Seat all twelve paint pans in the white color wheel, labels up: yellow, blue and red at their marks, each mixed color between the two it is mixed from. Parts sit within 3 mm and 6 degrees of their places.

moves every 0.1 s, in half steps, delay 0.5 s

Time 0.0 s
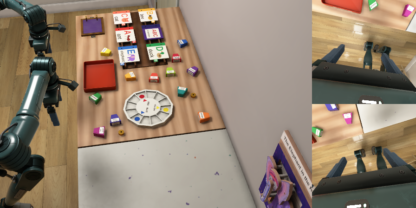C547 R407740462499600500511500401110e397696389 L386733525501600501511500401110e334691578

hold
B501500497
B505501488
B510502476
B515502464
B519502453
B522502444
B525503436
B528503431
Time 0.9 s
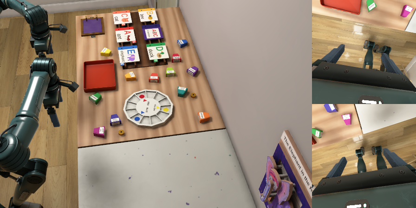C547 R409740459499600500507500400110e397696386 L391733523501600500508500400110e340691577

B530503426
B531503423
B531503422
B530503424
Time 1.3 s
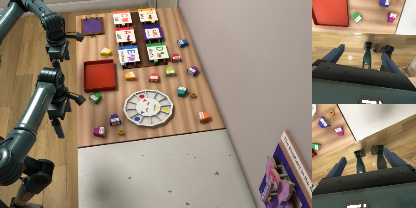C547 R418740443499600500491500400110e395696373 L411733509501600500491500400110e370691571

B529503428
B527503432
B525503439
B521503448
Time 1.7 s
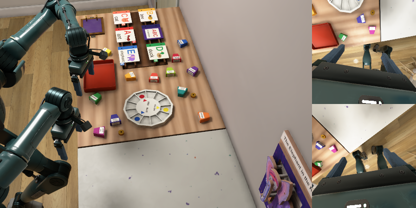C547 R427740419499600500469500405110e388696357 L435733485501600500469500405110e409691555

B517502458
B512502468
B508501480
B503500492
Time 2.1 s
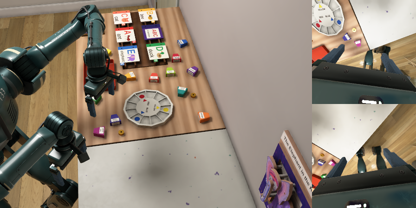C547 R430741397499600500450500414110e379696343 L451733460501600500450501413110e440691533

hold
hold
hold
hold
